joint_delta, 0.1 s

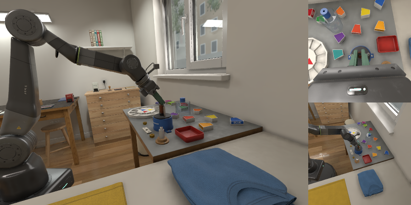R joints -31 24 83 -5 38 8, 608 238 133, 53 25 -81, 43 -90 0, 11. Torso joints 245. Camera 652 -452 280, -11 97 -21, 99 10 -8

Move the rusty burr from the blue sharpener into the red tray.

R502491465510554490489
